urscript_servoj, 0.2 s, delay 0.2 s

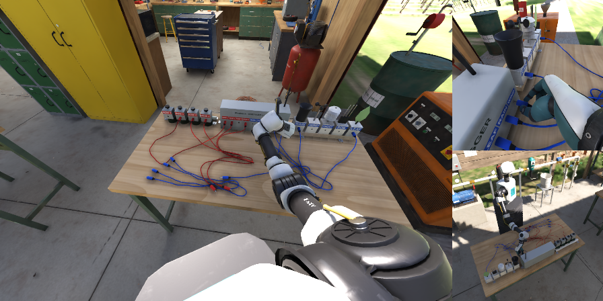R joints 33 22 59 -27 -76 129, 559 -564 67, 57 -26 -78, -51 -86 -8, 2, tips 16 35 124, 16 58 125, 6 45 63, -10 43 57, -22 42 52. Torso joints 395. Base. Head -22 48. Camera 71 -34 635, 61 -25 -75, -37 -93 0
servoj([0.5836, 0.3806, 1.0374, -0.4640, -1.3265, 2.2454])
rq_move(251)
set_thumb([0.016, 0.035, 0.124])
set_index([0.016, 0.058, 0.125])
set_middle([0.006, 0.045, 0.063])
set_ring([-0.010, 0.043, 0.057])
set_little([-0.022, 0.042, 0.052])
set_torso([0.395])
set_base([0.000, 0.000, 0.0000])
set_head([-0.3829, 0.8383])

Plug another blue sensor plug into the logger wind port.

servoj([0.6017, 0.3782, 1.0105, -0.4696, -1.3144, 2.2465])
rq_move(254)
set_thumb([0.018, 0.050, 0.119])
set_index([0.019, 0.043, 0.119])
set_ring([-0.010, 0.043, 0.056])
set_little([-0.022, 0.042, 0.051])
set_base([0.000, 0.000, 0.0002])
